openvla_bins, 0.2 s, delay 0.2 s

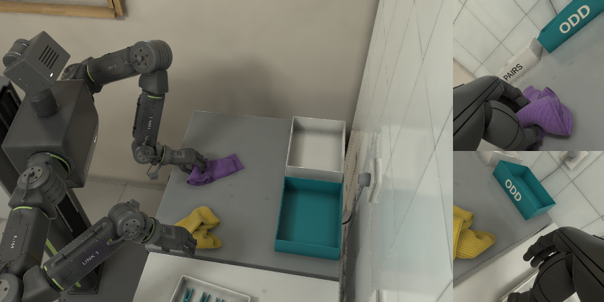R -127 253 1161, 6 66 75, 99 -14 5, 44, tips 12 11 104, 18 67 105, 3 68 106, -10 68 102, -23 70 92. L -96 70 1470, 43 56 71, -89 37 25, 12, tips 14 -31 102, 18 -55 104, 3 -57 104, -11 -55 102, -23 -57 92. Base. Camera 1160, -6 -66 -75

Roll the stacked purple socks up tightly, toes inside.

128 128 128 128 128 128 140 128 128 128 128 128 128 128 128 128 128 128 128 128 128 128 129 127 127 127 126 130 1 128 127 128 128 129 128 128 128 128 128 128 128 128 128 128 128 128 128
